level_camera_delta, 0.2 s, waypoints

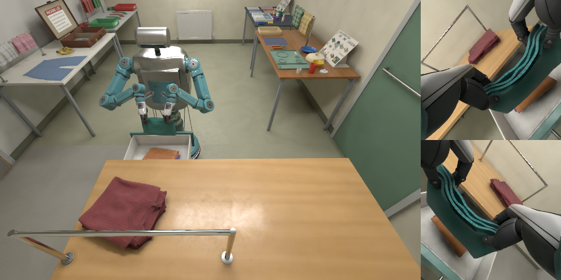R -447 859 1014, 1 100 -3, 12 -3 -99, 7, tips 16 35 124, 21 57 124, 4 58 125. L -290 859 1006, 0 100 -3, 19 3 98, 6, tips 16 -36 124, 22 -57 124, 5 -57 125. Base. Camera 1793, 0 72 70, 100 1 0

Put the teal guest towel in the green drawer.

R502514497501505500493t501521492i500489496m500495497 L501514490501503500494t501480492i499510496m500506498 B500500500
